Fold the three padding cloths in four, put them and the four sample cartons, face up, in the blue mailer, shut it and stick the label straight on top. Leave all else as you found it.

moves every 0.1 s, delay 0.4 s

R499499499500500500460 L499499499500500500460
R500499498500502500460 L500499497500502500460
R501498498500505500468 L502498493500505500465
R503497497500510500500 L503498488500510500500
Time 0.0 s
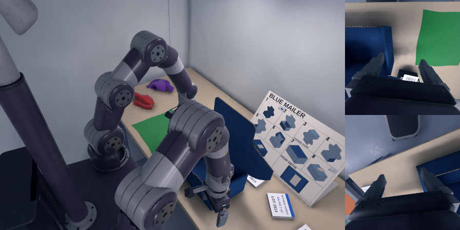C540 R529702363500600500463500593094e509582341 L508696453501600501462500593094e478582426

R504496496500513500500 L504497484500513500500
R505495496500515500500 L505497482500515500500
R505495496500516500500 L506497481500516500500
R505495496500515500500 L506497481500515500500
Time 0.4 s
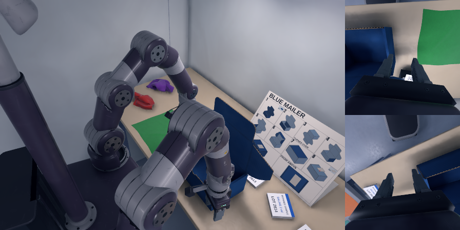C540 R530702363500600500468500595050e509582341 L509695451501600500468500595050e478582426

R505495496500515500500 L505497482500515500500
R505495496500516499500 L505497482500516500500
R505495496500516499500 L505497482499516500500
R504495496500515500500 L505497482499515500500
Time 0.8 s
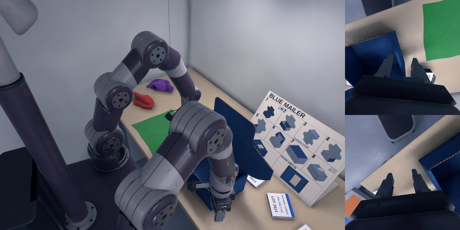C540 R532700361500600500488500599050e509581339 L511695445500600501488499599050e479580421

R504495496500515500500 L505497482500515500500
R505495496500515500500 L506497481500515500500
R505495496500515500500 L506497481499515500500
R505495496500515500500 L505497482499516500500
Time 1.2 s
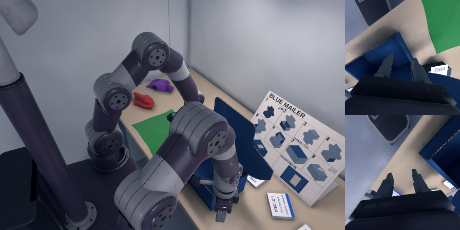C540 R535698360500600500515500599050e510580338 L514694436500600501515499599050e480579417

R505495496500515500500 L505497483500516499500
R505495496500516500500 L505498482500515499500
R505495497500516500500 L505498482499515500500
R505495497500515500500 L505497482499515500500
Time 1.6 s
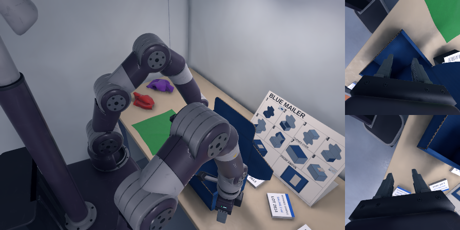C540 R537696358500600500538500593050e510579336 L517693428500600500538500593050e481578412

R504496496500515499500 L506497482500515500500
R504496496500515499500 L505497482500516500500
R504495496500515500500 L505497482499516500500
R505495496500515500500 L505497483499515500500
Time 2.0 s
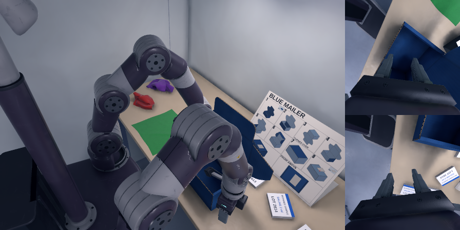C540 R539694357500600500557500582050e510578334 L519692421500600500556499583050e482577408

R505495496500515500500 L506498483500515500500
R504495497500515500500 L506498482500515500500
R504495497500516500500 L505497482500515500500
R504495497499514500500 L504497485499513500500
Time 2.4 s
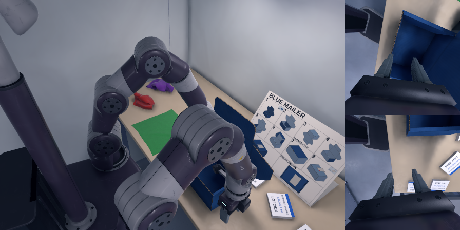C540 R542692355500600500576500564050e511578332 L522691412500600500577500564050e482577404

R503496497499510500500 L503498488499510500500
R501498499500506500500 L501499493500506499500
R500499500 L500499497500503499500
hold
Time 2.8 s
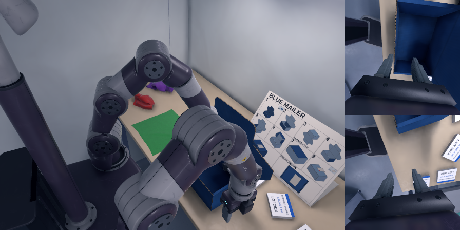C540 R544691354500600500590500544050e511577331 L524690404500600501589500545050e483577399

hold
hold
hold
L499499500
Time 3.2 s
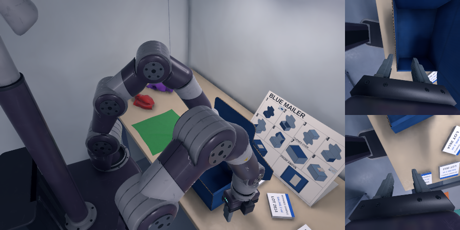C540 R545690353499600500593500537050e511577330 L525690402500600500593500537050e483577398

R498499499 L498498500
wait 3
R499499500
B500505501
B501514503
